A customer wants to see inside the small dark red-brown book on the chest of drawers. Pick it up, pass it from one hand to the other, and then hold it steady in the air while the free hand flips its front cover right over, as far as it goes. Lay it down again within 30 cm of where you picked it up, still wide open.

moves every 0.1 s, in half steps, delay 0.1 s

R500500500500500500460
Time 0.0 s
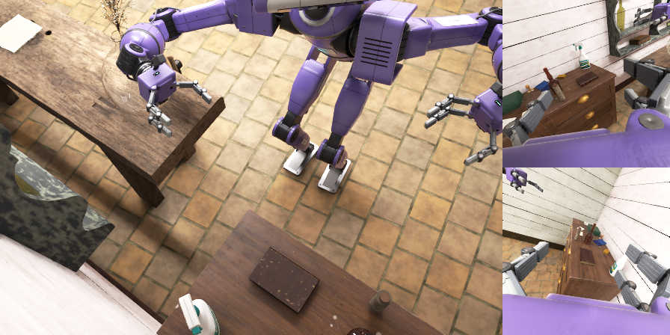C563 R441727406570512430432483429128e404761523 L599730381413517453453503588128e659748489

R504502500500500502460 L496502498500502500500
R512504499500502504460 L488508493500504500500
R528510498497504508460 L473520480498510500500
R546516497497504514460 L456530469496518500500
R561520492497504522460 L439542456496526498500
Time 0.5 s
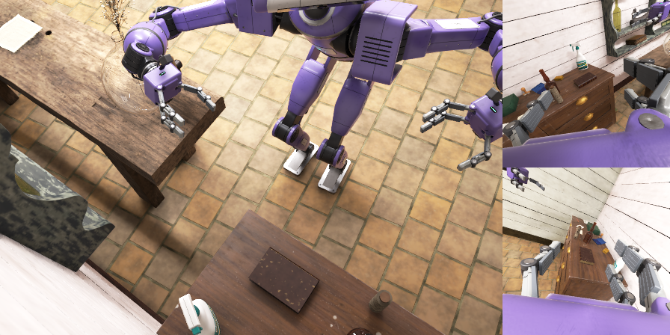C563 R446729406568514429431479430088e404760524 L595733378411517458458504591128e660750485

R573520489496502526460 L425550445496530496500
R577518483494498530460 L416554441494532496500
R576516479494494532462 L414554440494532496500e496510368
R572510475496488534500 L414552440494530494500e488498367
R568504468496484534500 L412550440495528492500
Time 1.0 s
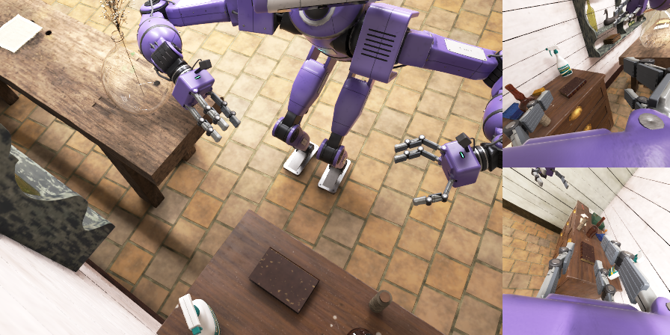C563 R466734401564529429441459430048e400749521 L573746363403518486487509599128e662755453

R563500462496480536500 L410548440495526490500
R561498458496476538500 L410546440495524488500
R555494455496472538500 L412544440493522484500
R551490453496470538500 L414542440493522482500
R545488453496468538500 L419536445493520482500
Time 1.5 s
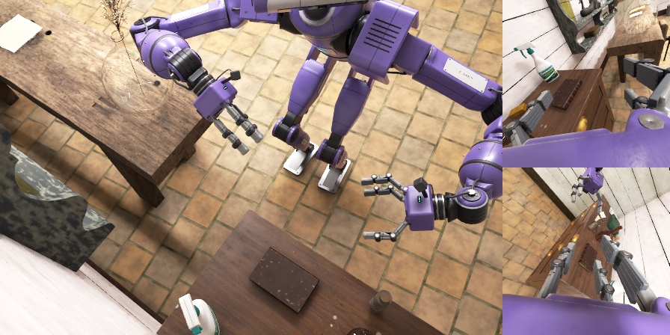C563 R482733390565549442475441423044e398741492 L548759347405529509514515598128e652751417

R541486454496470536500 L425532449491516481500
R535486458496472532500 L433528456491512479500
R529486460494472530500 L438524460491510477500
R525486459492474530500 L442522460492508475500
R521486459492476530500 L444522460490508473500
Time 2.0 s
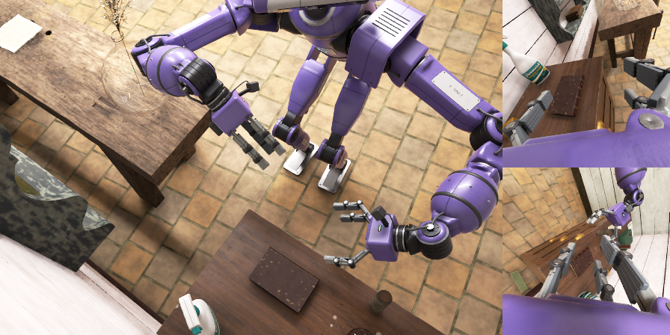C563 R492730378561567457517436425044e407733462 L529767335414547521532517593128e635741391

R521486459490474529500 L444520462488508471500
R521486457488472529500 L440520464488506467500
R519484455486472529500 L438520464487506459500
R517484453482472531500 L438518462483508453500
R515486455478472529500 L438516464479508447500
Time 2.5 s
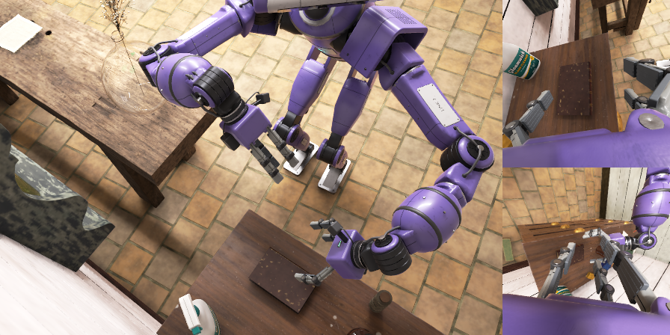C563 R498726366551579464553439441044e418722444 L514773324436574521545515588128e613740374

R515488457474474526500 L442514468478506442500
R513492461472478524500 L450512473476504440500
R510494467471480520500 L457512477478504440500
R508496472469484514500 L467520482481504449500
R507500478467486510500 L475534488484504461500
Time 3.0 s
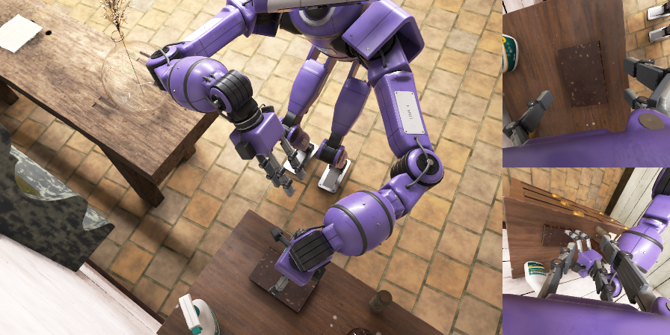C563 R501723355541579455577444470044e426717437 L501777316484598507556504583128e579733363

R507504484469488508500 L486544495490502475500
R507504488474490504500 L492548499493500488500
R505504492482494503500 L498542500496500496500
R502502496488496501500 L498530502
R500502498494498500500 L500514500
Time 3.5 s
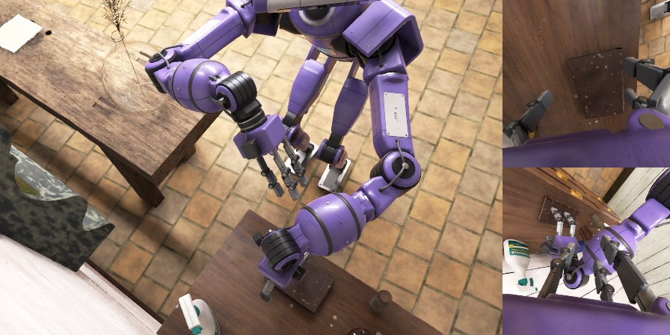C563 R503724352541570441582444491044e424722439 L498788315500600500557500582128e567734362

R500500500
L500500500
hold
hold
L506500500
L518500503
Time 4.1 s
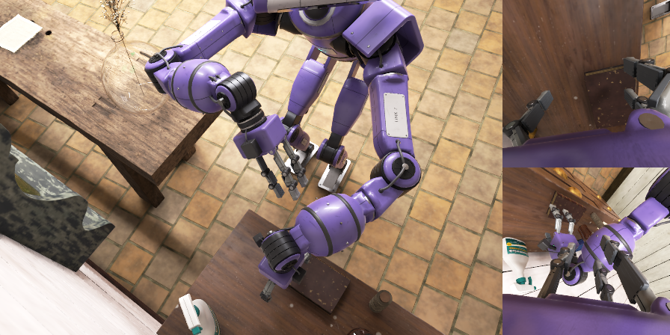C563 R503724352542568440582443493044e423723439 L498789315500600500557500582128e568735362

L540502505
L562504504
L562510502
L544522503502500500500
L524534502
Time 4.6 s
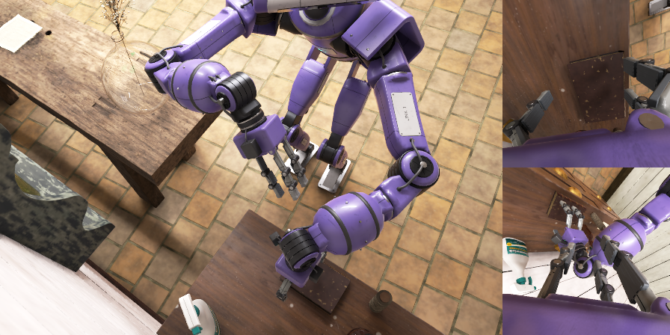C563 R503724352542568440582443492044e423723439 L510790315500600499557501582128e579735363

Re498494502 L508542501
L502536500
L500524500
L498518498
L498516498
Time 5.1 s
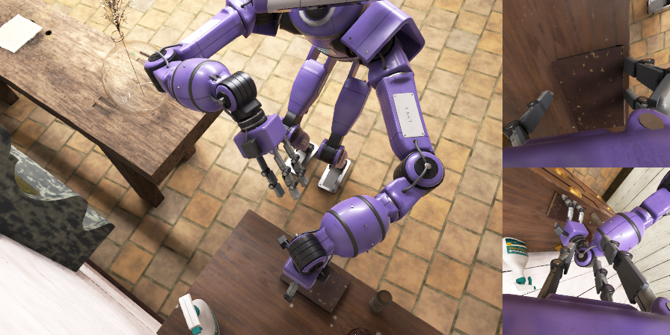C563 R503724352542568440582443493044e423722439 L513797316501600501557499582128e582738364

hold
hold
hold
hold
hold
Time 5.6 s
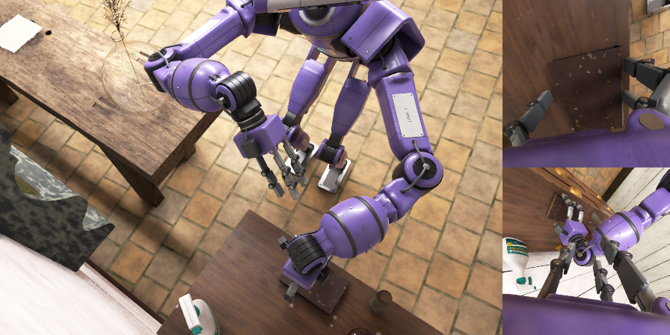C563 R503724352542568440582443493044e423722439 L513798316501600501557498582128e581739364

L498500496
L498490496
L500474498
L506462498
L518466495498502502500
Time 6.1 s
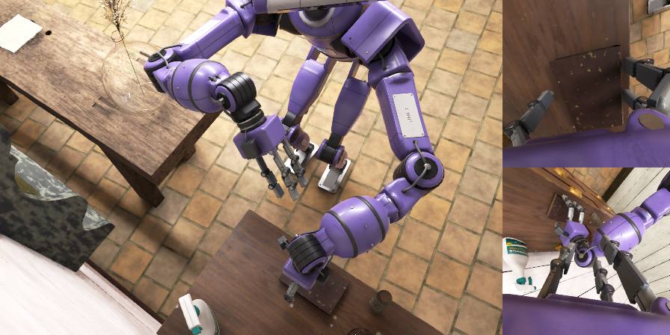C563 R503724352542568440582443492044e423722439 L513796316501600501557499582128e582738363

L529484492498502504500
L524510494
L514528495
L504538498500500500500
L500536500
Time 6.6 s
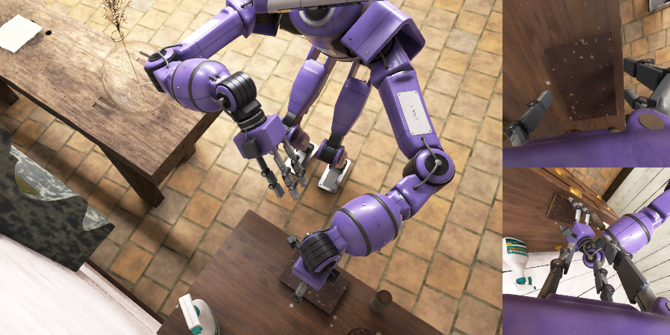C563 R503724352542568440582443492044e423722439 L518794314499600499558501581128e587737364

L500526500
L500516500
hold
L500502500
hold
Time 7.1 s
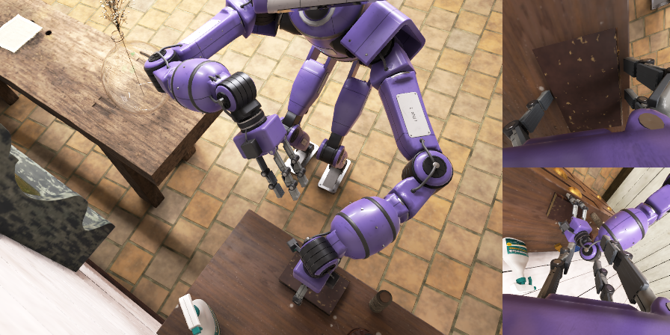C563 R503724352542568440582443492044e423722439 L518801314498600499558502581128e587739365

hold
L502498500
L502496502500498498500
L502494502
L502494502502500498500
hold
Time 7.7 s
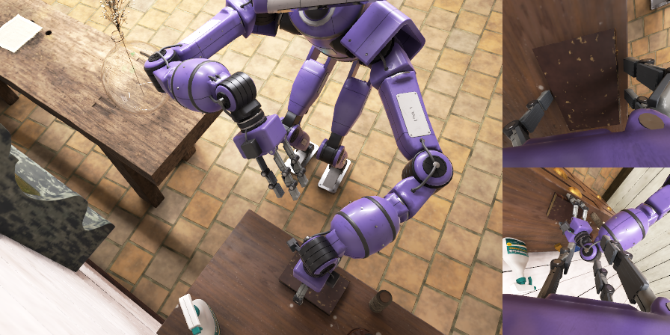C563 R503724352542568440582443492044e423722439 L519800315499600499557501582128e587739365

hold
hold
L500500500500500500467
hold
hold
hold
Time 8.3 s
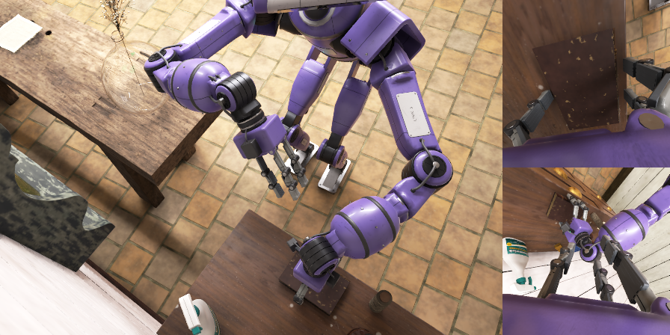C563 R503724352542568440582443492044e423722439 L519799315500600500557500582123e587739364

hold
hold
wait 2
L500496500
R500500498498500500500 L500488500
R500502498 L500470502502496502500
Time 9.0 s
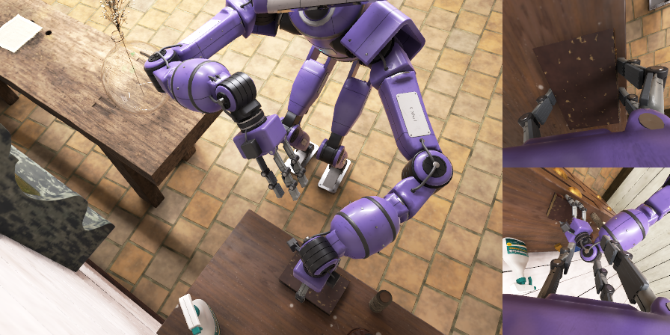C563 R503724352542568440582443493044e423722439 L519799315500600500557500582109e587738364

R502502500496500500500 L500454504504492504500
L503446508509482509500
R500500500496500500500 L505448512515470515500
R500502498496500500500 L509452515521456521500
R502502498496498500500 L509458517525448524500
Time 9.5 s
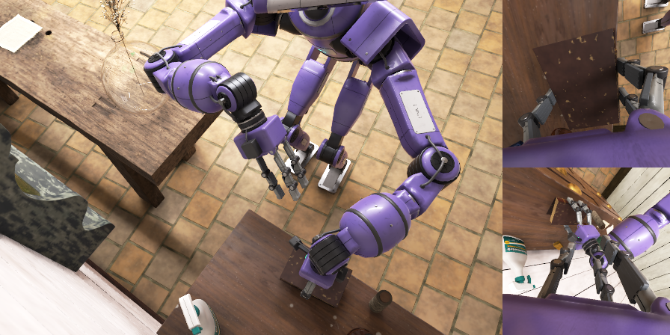C563 R503725351542566438582443495044e422723440 L520788317490599508541497591109e590735365

R502502498496498502500 L509460517527444524500
R500502500496500502500 L505458516529444522500
R500502500496500500500 L503458514531444520500
R500502500496500500500 L503458512531442518500
R500502498496500500500 L503460508533442516500
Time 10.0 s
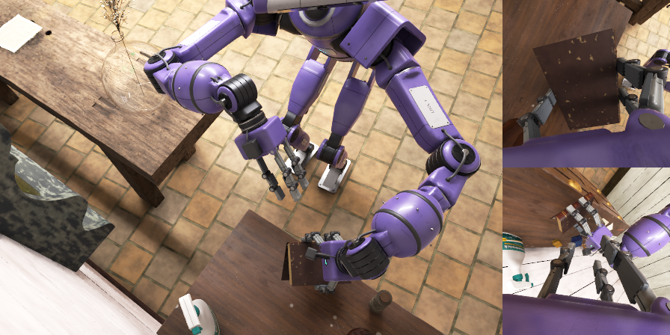C563 R503725351542564436582443497044e422725441 L521777321462590521492475596109e601733368

R502502500496500500500 L501458508533444514500
R502502500496498500500 L500460506535444512500
R500502500496498500500 L498460504535444510500
R500502500494500500500 L496460502535444510500e535474518
R502502500 L496460502538444508500
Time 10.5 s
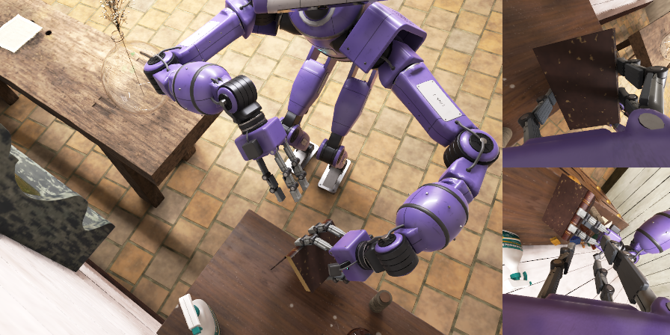C563 R503726350543561434582443500044e421726441 L521766322440577521450444566109e612730373

R502502500496500500500 L498460502540446507500
R502504498494498500500 L498464500540446507500
L496464498542446507500
R500502500496500502500 L496464500542448507500
R500502500494500500500 L496464500542448507500
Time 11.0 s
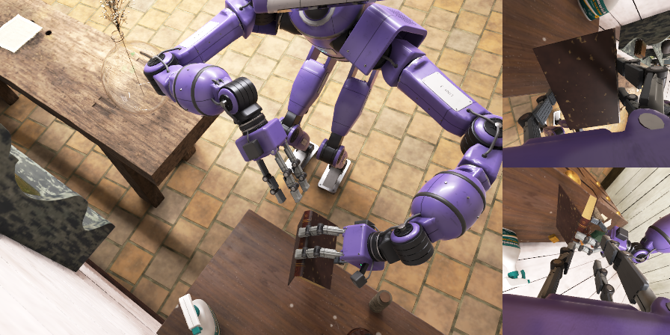C563 R504727350543558431582443503044e420728442 L520757322426566512434425507109e620723378

R502504500494500500500 L498466500542448507500
R500502500494500500500 L498468500542448509500
R502502500494500500500 L498468502542450509500
L500472504538456506500
R500502500496500500500 L502476502530462506500
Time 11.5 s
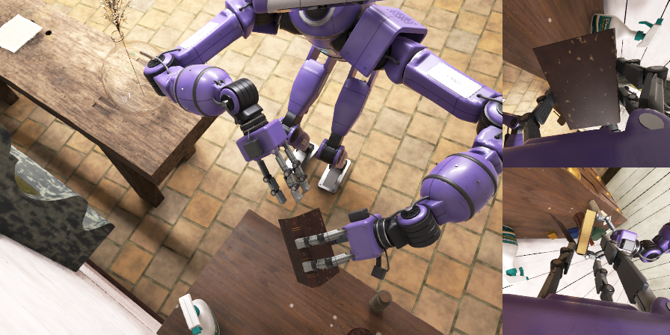C563 R504728350543555428582443506044e420731443 L519748322419559499450430448109e627714384

L502486502520474505500
L502492502512486503500
hold
hold
L500496500
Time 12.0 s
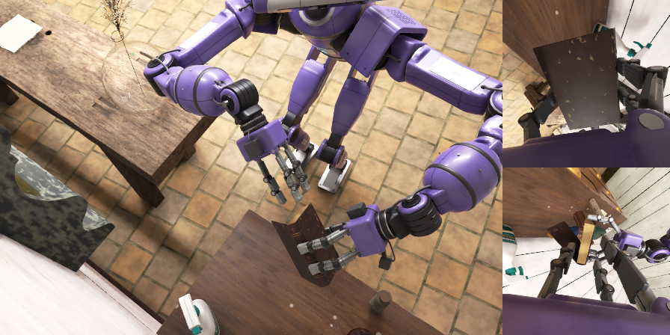C563 R504728350543554427582443507044e419731444 L519746323418557492462437432109e629709387

L500496500500500502500
hold
hold
R502502498
R504506494
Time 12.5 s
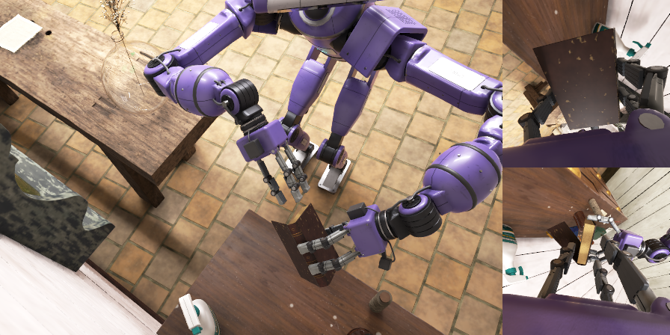C563 R504728350543554427582443507044e419731444 L519746323418557492463437432109e629709387

R511512487498500500500
R515516479
R518520475
R518520473
R516520473
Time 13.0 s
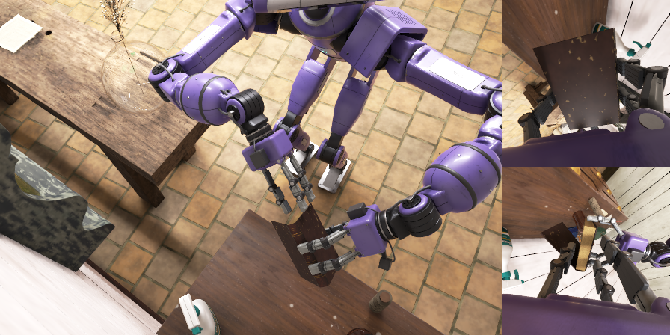C563 R507732345543553427582443507044e422734441 L519746323418557492463437432109e629709387

R513516477
R511512485
R506506492
R504502496
hold
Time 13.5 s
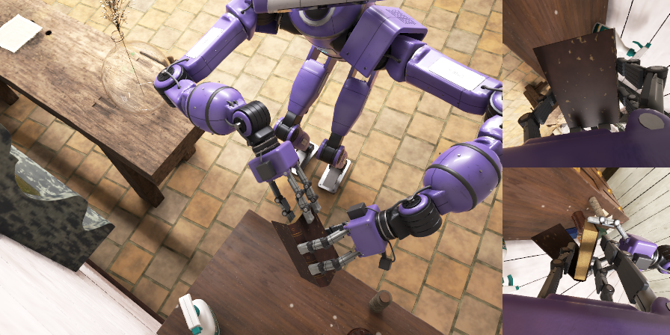C563 R510736340543553427582443507044e426736437 L519746323418557492463437432109e629709387

hold
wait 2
R500500502498500502471
hold
R500500500500500500500
hold
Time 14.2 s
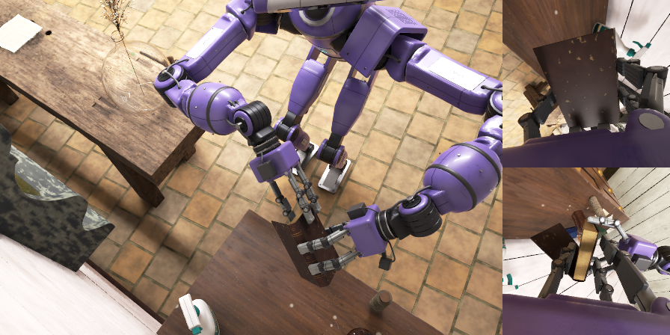C563 R510736340543553427582444508036e426736437 L519746323418557492463437432109e629709387

hold
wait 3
L500500502500500500519
hold
hold
R500498500
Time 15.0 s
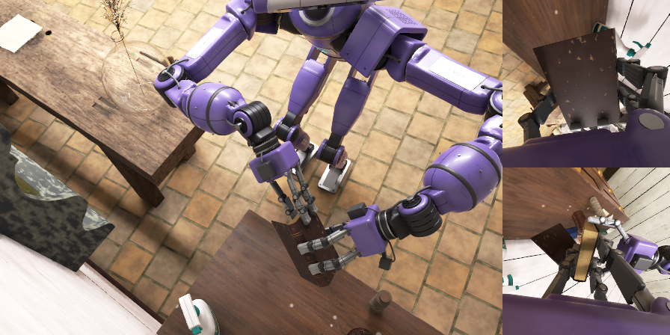C563 R510736340543553427582444507025e426736437 L519746323418557492463437431109e629709387

L500500500
hold
L502498500
L508494501
R500496502 L518490503
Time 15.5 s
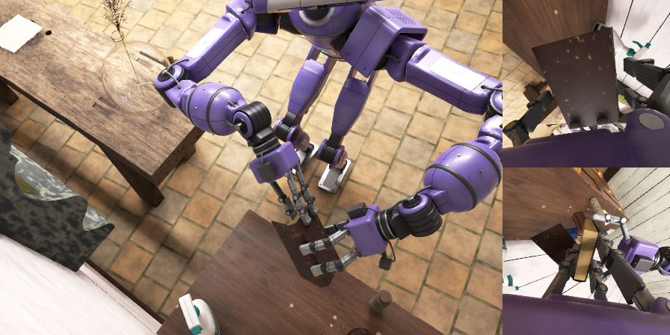C563 R510736340543554427582444507025e427736437 L519745323418557493463437432128e629709387

R498496504496496502500 L528484504
R496496506494490506500 L532482502502502500500
R489496509489482509500 L532486502
R485498511485474515500e477496523 L526494500504504502500
R483498515481468519500e474498526 L518498497506504504500
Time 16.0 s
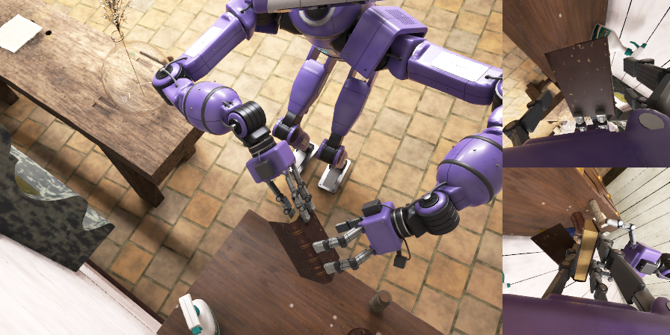C563 R509736341547553430584450519025e425735438 L527742323418556494463438431128e631703391

R481496517477466521500e474498526 L512504495506506506500
R481496517475466520500e476506527 L510506495505506508500
R481498519475466520500 L508504495505506508500
R481498519473468520500 L504504494505506510500
R481500517469470518500 L503506492505506510500
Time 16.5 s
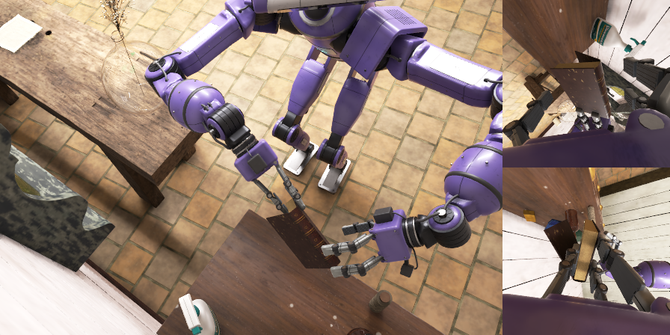C563 R504736346559550437580474554025e419736445 L530742321414550501463439430128e631705391

R483500519467470516500 L501504490505506512500
R485500519467470516500 L499502490507508514500
R485500521465470516500 L497504490507508514500
R487502521465470514500 L495504490507506514500
R490502523463472512500 L493502490507506516500
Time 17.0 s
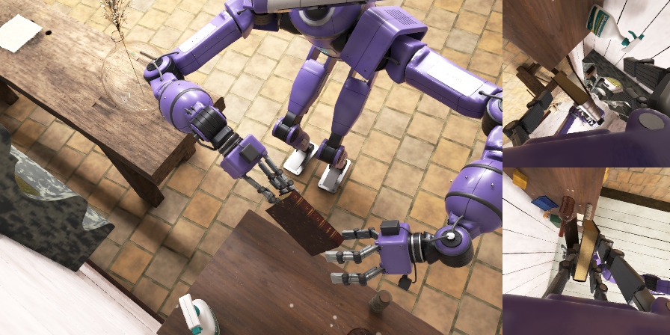C563 R499736351570542442562506578025e415742452 L530744319408539510466438429128e629713386

R492502524461474512500 L491502487509506519500
R496502524461474512500 L489502485509506519500
R498502524463474508500 L489502487509506519500
R501502522466478506500 L489502489507506518500
R501502516474484504500 L491502491505504514500
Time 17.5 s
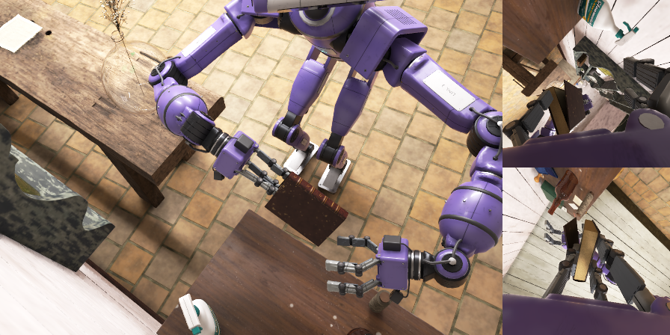C563 R498737358580531448538540583025e414754457 L527745315404522518472439426128e624724381

R501500510484490503500 L494502494503502508500
R502500506492494499500 L498500498
R502498504496498498500e498502506
R500498502
L500500500
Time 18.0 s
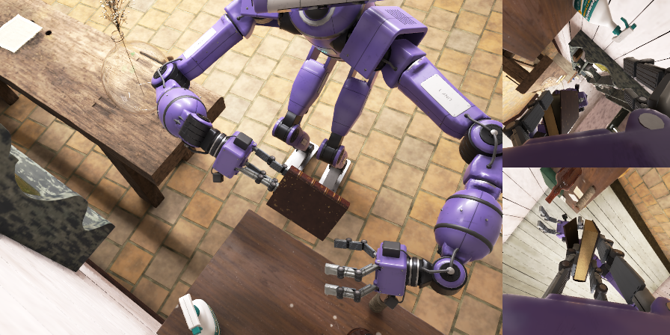C563 R498738360582528451532549581025e415758458 L526745314403516520474439425128e621729378

hold
hold
hold
R500494500
hold
hold
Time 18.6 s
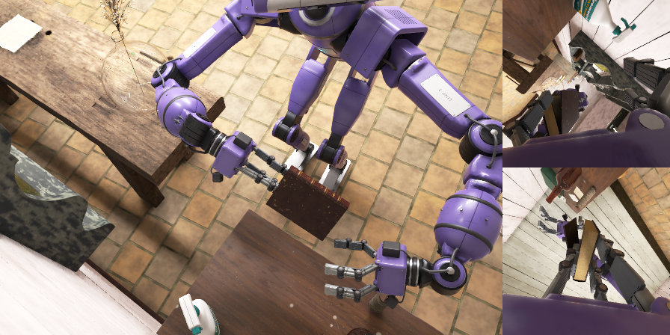C563 R498738360582528451532549581025e415757458 L526745314403516520474439425128e621729378

hold
R500498502 L496498502
L492496505
L485494511500500502500
L479492515
L475492516
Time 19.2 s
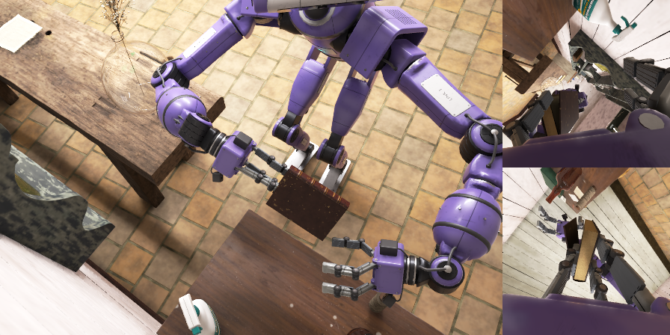C563 R498738360582528451532549581025e415757458 L524744315403516520475439425128e621729379

L473488516502498502500e502486500
L473484510e498488498
L476478500
L483468483
L490452469
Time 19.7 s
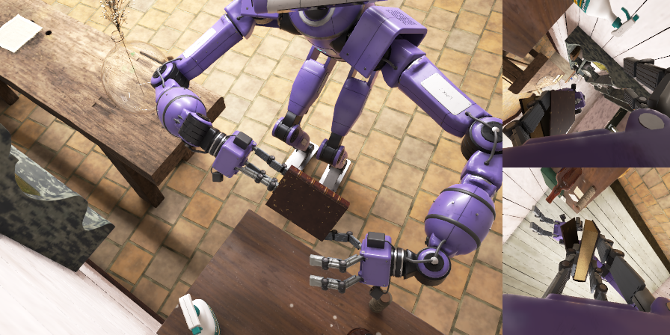C563 R498738360582528451532549581025e415757458 L517740318403514519476439424128e621727378

L496442466502500500500
L502436470
L511432481502498500500
L519430489502498500500
L526432502502498500500
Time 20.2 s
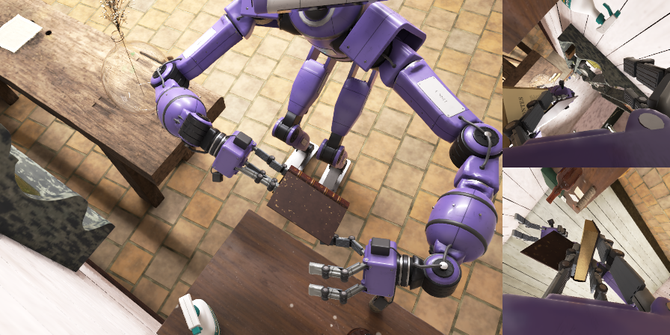C563 R498738360582528451532549581025e415757458 L517725310403514519476440423128e614725374

L531436512
L535442524502500500500
L538448534
L539458545502500498500
L541468549504500498500
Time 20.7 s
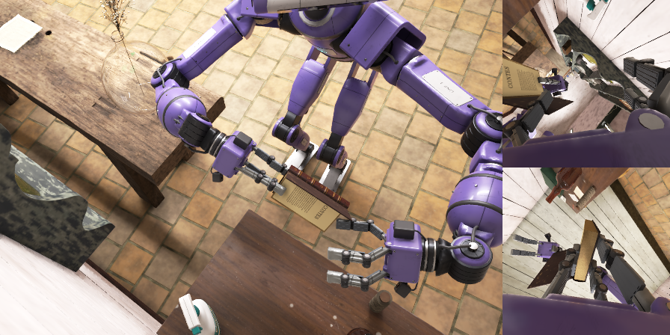C563 R498738360582528451531549581025e415757458 L526708314403514519477442422128e620717378

L539480551
L533490548
L530498540
L528504530502502500500
L531510514
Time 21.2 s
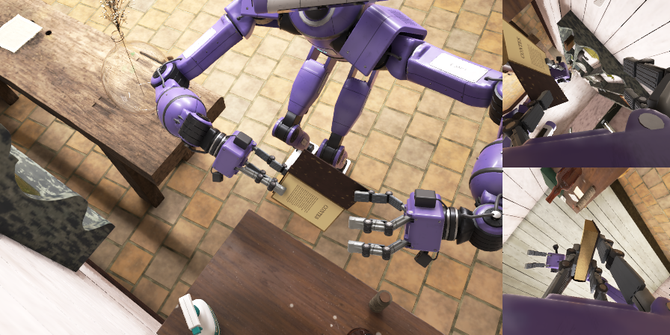C563 R498738360582528451531549581025e415757458 L535703327403514518477443421128e631703391

L534514498
L537514484500500500500
L535512480
L527508486
L515506491
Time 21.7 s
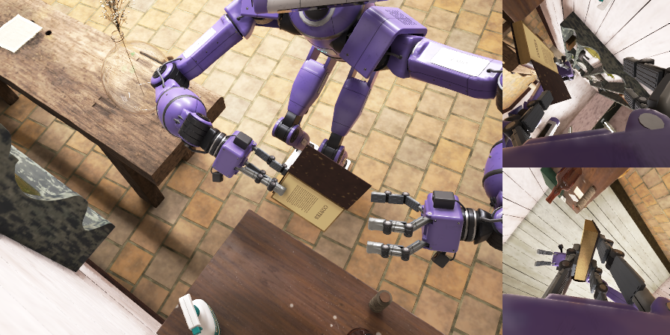C563 R498738360582528451532549581025e415757458 L545706326403514519477444420128e633700394

hold
L502500500
hold
hold
R494502496498502502500 L500500500
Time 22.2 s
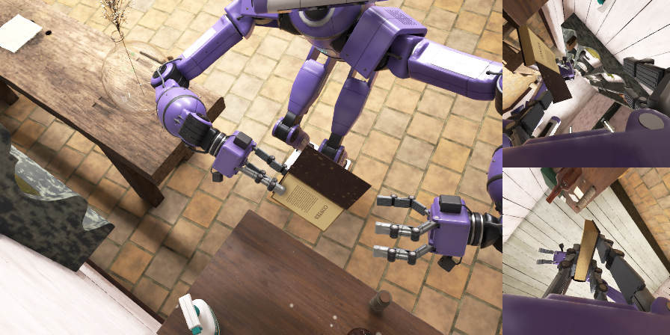C563 R498738360582528451532549581025e415757458 L547707325403514519477444421128e632701394

R487510489496504508500
R474520474493506518500 L500500498498498498500
R462532462490508527500 L502498498498496498500
R453544445488510537500 L502498498
R448552435487512543500 L502500498498496498500
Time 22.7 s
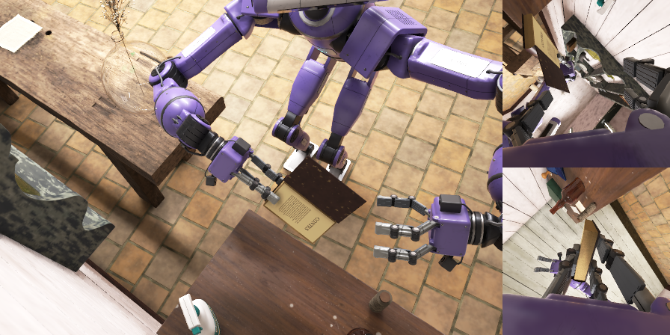C563 R493742354575538446527557578025e414754457 L547707324403515517477444421128e633700394

R449556427485512547500e508468476 L504502496498496498500
R453556425483512549500e512470473 L504500498498496498500
R455556425483510549500 L502500498
R457558427483508547500 L502500498500498500500
R460556433485508543500 L500500498500498500500
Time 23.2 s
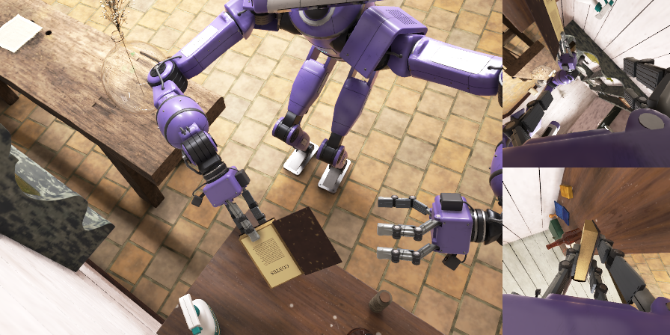C563 R479758334545559433504574568025e417745449 L548707324402517514479443421128e633698396

R467550446488506535500
R478540465490502523500
R487536479493502514500
R493528492496502508500
R498520498496500502500
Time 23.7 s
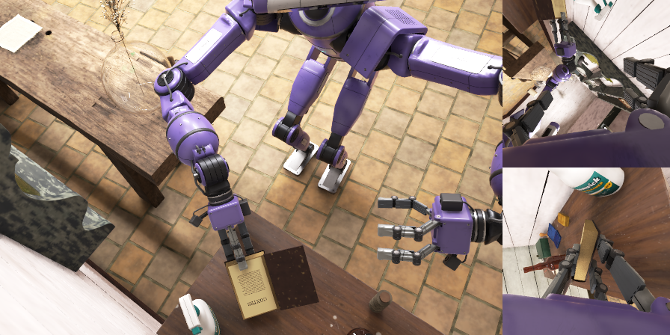C563 R471772321523563426484577561025e423746443 L548707323402517513480443420128e633698396

R500510500
hold
R500500502
hold
hold
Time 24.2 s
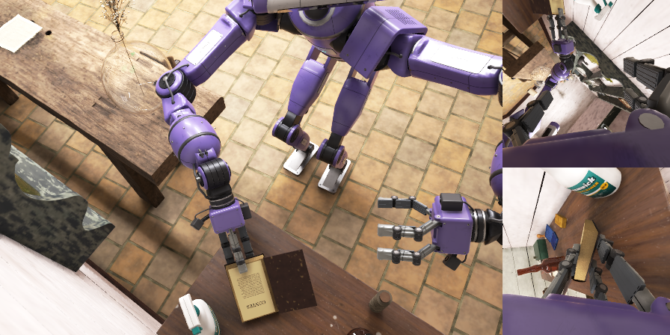C563 R471775321523563426483578561025e423748443 L548707323402517513479443420128e633698396

hold
R500498500500500498540
R500498500500500498540
R502498500498500500540
R502498502498500500540
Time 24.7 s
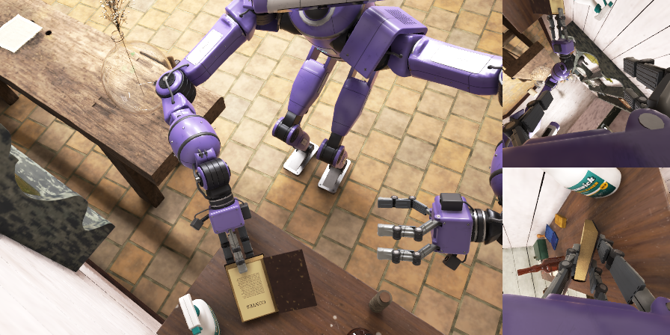C563 R471775321523563426483578561026e423748443 L548707324402517513479443421128e633698396

R500500502500500498540
R498500500500500498533
R500500500
hold
hold
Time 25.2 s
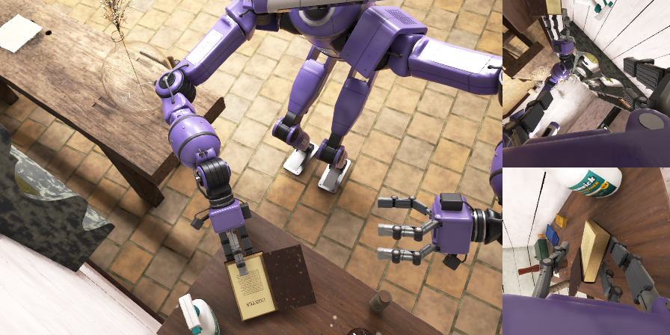C563 R471775321523562425484578560071e423748443 L548707324402517513479443421128e633698396

hold
R500502502502500500500
R498510504506500502500
R498522506512500505500
R495538510518500505500
